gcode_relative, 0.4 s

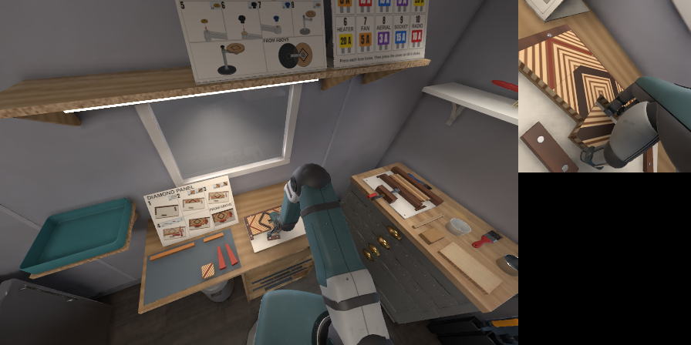R 508 203 42, 0 -12 -99, 85 52 -6, 34, tips 15 12 124, 15 78 125, 6 45 63. Base. Camera 20 191 942, 69 15 -70, 21 -98 0

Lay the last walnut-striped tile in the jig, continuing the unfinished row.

G91 G1 X-0.1 Y0.6 Z0.7 A1.1 B-2.9 C-0.1 S41.9
M100 (thumb) -0.3 -9.0 0.1
M100 (index) -0.5 8.0 0.1
